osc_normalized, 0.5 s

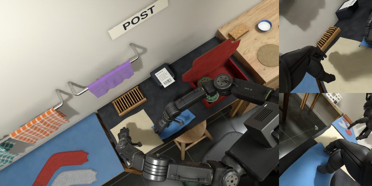R 467 233 18, 1 2 -100, 12 99 2, 47, tips 13 10 104, 18 69 105, 3 69 105, -11 70 102, -23 71 92. L 561 408 97, 0 0 -100, -91 42 0, 59, tips 13 -4 104, 18 -75 105, 3 -75 105, -11 -76 102, -23 -77 91. Base. Camera 138 340 1502, 38 -10 -92, -67 -72 -19

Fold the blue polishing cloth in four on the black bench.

[-0.004, -0.003, -0.011, 0.000, 0.000, 0.000, 0.51, 0.010, 0.111, -0.018, 0.000, -0.062, -0.006, 0.000, -0.036, -0.006, 0.000, -0.048, 0.000, 0.000, -0.041, 0.000, 0.000, 0.000, 0.000, 0.000, 0.000, 0.000, -0.47, 0.000, 0.000, 0.000, 0.000, 0.000, 0.000, 0.000, 0.000, 0.000, 0.000, 0.000, 0.000, 0.000, 0.000, 0.000, 0.000, 0.000, 0.000]
